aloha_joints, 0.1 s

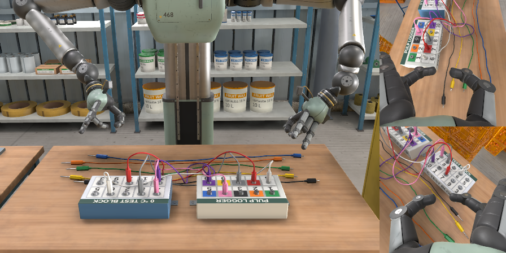R joints 33 87 -92 134 14 -19 127, 397 -234 188, 63 45 -63, 71 -66 24, 25, tips 0 -22 129, 23 102 129, 0 20 131, -23 101 131. L joints 76 81 -110 99 -33 35 113, 436 334 180, 13 -73 -67, -99 -7 -12, 24, tips 0 22 129, 23 -101 131, 0 -20 130, -23 -101 131. Torso joints 881. Base. Camera 1563 66 671, -92 -3 -38, -3 100 -2
[1.332, 1.417, -1.928, 1.728, -0.573, 0.613, 1.972, 0.19, 0.000, 0.022, 0.129, 0.023, -0.101, 0.131, 0.000, -0.020, 0.130, -0.023, -0.101, 0.131, 0.580, 1.515, -1.611, 2.342, 0.237, -0.336, 2.215, 0.19, 0.000, -0.022, 0.129, 0.023, 0.102, 0.129, 0.000, 0.020, 0.131, -0.023, 0.101, 0.131, 0.881, 0.000, 0.000, 0.000]

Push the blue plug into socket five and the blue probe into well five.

[1.370, 1.516, -1.911, 1.853, -0.695, 0.459, 1.940, 0.19, 0.000, 0.022, 0.129, 0.023, -0.103, 0.129, 0.000, -0.021, 0.131, -0.023, -0.103, 0.129, 0.613, 1.595, -1.575, 2.403, 0.043, -0.378, 2.218, 0.19, 0.000, -0.022, 0.129, 0.023, 0.103, 0.130, 0.000, 0.020, 0.130, -0.023, 0.103, 0.129, 0.881, 0.000, 0.000, 0.000]
